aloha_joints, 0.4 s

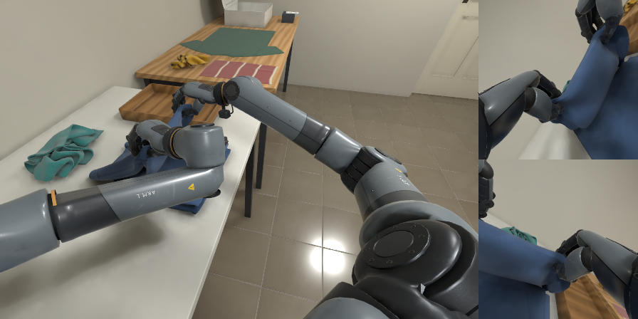R joints 34 57 -20 91 89 -35 -20, 728 -262 948, 45 38 -80, 68 43 59, 3, tips 17 43 121, 25 63 125, 6 63 125, -14 59 121. L joints 87 9 -87 82 23 -107 98, 610 -116 945, 44 37 -82, -84 -15 -52, 2, tips 16 -43 121, 25 -60 125, 6 -62 124, -13 -56 121. Torso joints 556. Base. Head -35 42. Camera 119 -48 1318, 61 -43 -67, -57 -82 0
[1.524, 0.164, -1.524, 1.435, 0.404, -1.864, 1.706, 0.02, 0.016, -0.043, 0.121, 0.025, -0.060, 0.125, 0.006, -0.062, 0.124, -0.013, -0.056, 0.121, 0.593, 1.001, -0.346, 1.585, 1.555, -0.603, -0.358, 0.03, 0.017, 0.043, 0.121, 0.025, 0.063, 0.125, 0.006, 0.063, 0.125, -0.014, 0.059, 0.121, 0.556, 0.000, 0.000, 0.000, -0.610, 0.735]

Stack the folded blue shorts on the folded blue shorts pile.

[1.494, 0.083, -1.565, 1.402, 0.376, -1.905, 1.751, 0.00, 0.021, -0.069, 0.107, 0.023, -0.040, 0.116, 0.006, -0.052, 0.120, -0.013, -0.055, 0.121, 0.460, 1.017, -0.274, 1.637, 1.626, -0.570, -0.456, 0.00, 0.021, 0.068, 0.108, 0.023, 0.043, 0.117, 0.006, 0.053, 0.120, -0.014, 0.057, 0.121, 0.557, 0.000, 0.000, 0.000, -0.608, 0.735]
